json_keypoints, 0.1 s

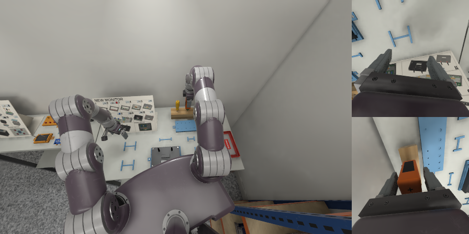R 539 -376 182, 0 1 -100, -92 38 1, 66. L 505 164 146, 0 0 -100, 70 72 0, 94. Base. Camera 8 -30 933, 50 -23 -84, -41 -91 0
{"right": {"points": [539.1, -377.0, 302.0, 578.6, -392.4, 181.8, 499.1, -359.3, 182.3]}, "left": {"points": [505.1, 164.6, 265.6, 545.1, 205.3, 145.6, 465.6, 123.6, 145.6]}, "base": [0.0, 0.0, 0.000]}

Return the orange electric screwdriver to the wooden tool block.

{"right": {"points": [539.2, -375.9, 302.7, 578.6, -391.6, 182.4, 499.0, -358.5, 182.9]}, "left": {"points": [505.3, 164.3, 265.7, 545.2, 205.1, 145.7, 465.7, 123.4, 145.7]}, "base": [0.0, 0.1, 0.000]}
